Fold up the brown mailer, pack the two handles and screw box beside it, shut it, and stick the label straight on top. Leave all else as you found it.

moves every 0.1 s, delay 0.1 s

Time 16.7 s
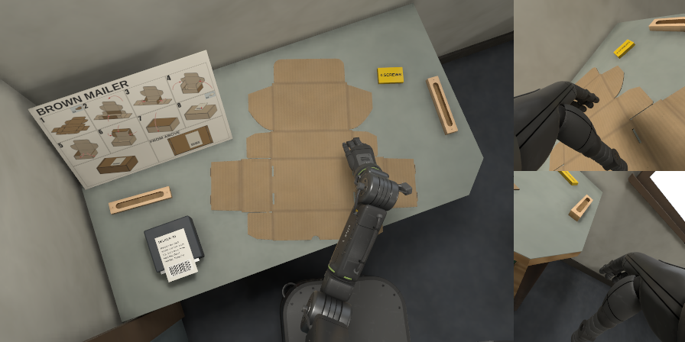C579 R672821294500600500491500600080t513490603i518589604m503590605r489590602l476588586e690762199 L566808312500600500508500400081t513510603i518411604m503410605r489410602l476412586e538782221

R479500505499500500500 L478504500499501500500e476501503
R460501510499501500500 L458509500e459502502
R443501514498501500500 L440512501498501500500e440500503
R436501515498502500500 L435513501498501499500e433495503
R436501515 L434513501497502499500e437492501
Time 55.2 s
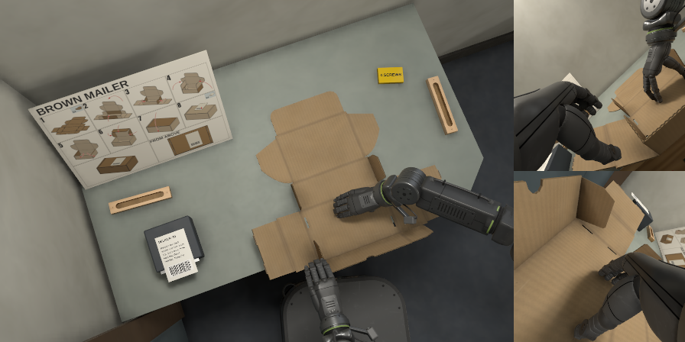C579 R567833286499600500403499477069t512501605i518583606m503583606r490584602l476584588e648763259 L542804246489589543520545413058t512496605i517425606m503426605r489425602l477424591e502763146

R509443500500521504500t500507500i500489500m500489500r500488500l501494503 L533495555477504495500t500496500i500506500m500505500e547552569
R515454495500522506500t500501500i500495500m500489500r500494500l501491502 L531503551477505495500t500497500i500505500m500505500r500505500l500504500e548542572
R520468491500523507500t500502500i500496500m500495500r500495500l500491502 L528511547477505495500t500497500i500504500m500504500r500504500e544532572
R524479488501523508500t500498500i500499500m500500499r500496500l500495500 L523518543478504496500t500496500e540522565
R526485486501523508500t501513498i500493499m500498499r500497500l499499499 L519526537480503496500t501500500i500501500m500501500l500501500e545513550
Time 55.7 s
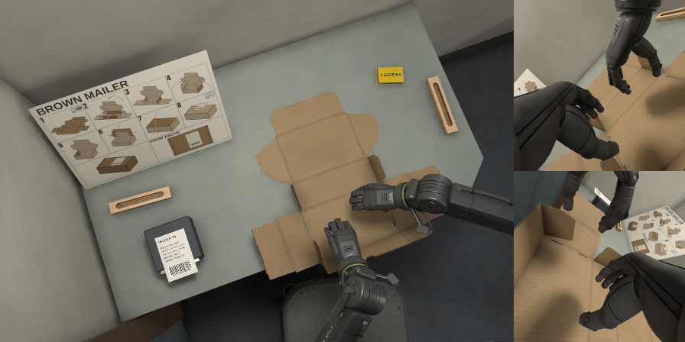C579 R572814285492600502401492506047t513510605i518570605m503569605r490570602l478569593e663757258 L554805267497599513517513402044t512490605i518433605m503434605r490433602l477432592e520783173

R528487485501523509500t500500499i500498500m500498500l499505498 L513538526486502497500t501494499i500504499m500503499e535505528
R528488484502523509500t500507499i500495500m500496500l499502498 L509550514t500498500i500501500m500501500
R530490482503523509500t499495500i500501500m500499500 L503558505t500495500i500503500m500501500
R530491480504522509500i500501500l500501499 L500559500t500501500i500499500m500499500e484501502
R532493478506521510500l500501499 L498548499i500499500e478501505
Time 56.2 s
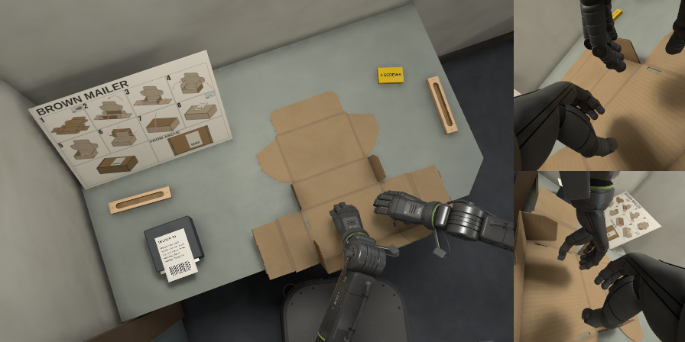C579 R583809280482598508410480538040t513514604i517566605m503567605r490568602l477569592e679759243 L559823276500600497515497401036t513485605i517436605m503435605r490434602l477433592e532786185

R533494476507521510500 L498534498e478501507
R533496475508521510500 L498523498e484500506
R533496473508521510500 L499517498e488500506
R532499473508521510500 L499512499
R532503473508521510500 Lm500499501
